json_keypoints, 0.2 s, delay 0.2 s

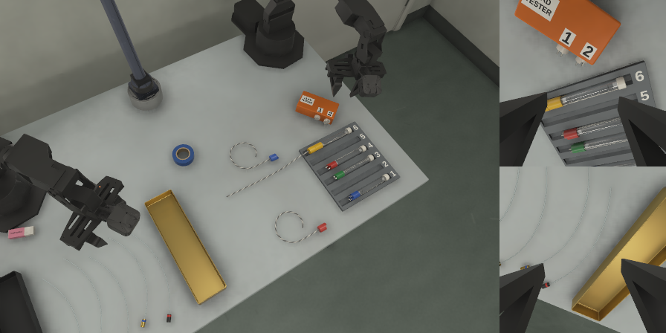R 393 -284 1001, 20 5 -98, -47 88 -5, 53. L 414 405 974, 4 -13 -99, 53 84 -9, 49. Camera 738 -234 1812, -32 31 -89, 61 79 6
{"right": {"points": [369.1, -290.4, 1118.4, 410.3, -316.2, 1002.8, 376.0, -251.9, 999.3]}, "left": {"points": [409.8, 421.3, 1092.9, 432.6, 434.2, 970.8, 395.8, 376.1, 977.4]}}

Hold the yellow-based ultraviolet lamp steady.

{"right": {"points": [359.8, -206.5, 1110.3, 418.9, -218.5, 1000.8, 372.1, -167.1, 992.3]}, "left": {"points": [422.5, 439.1, 1072.3, 453.0, 434.5, 951.7, 404.7, 389.9, 959.4]}}
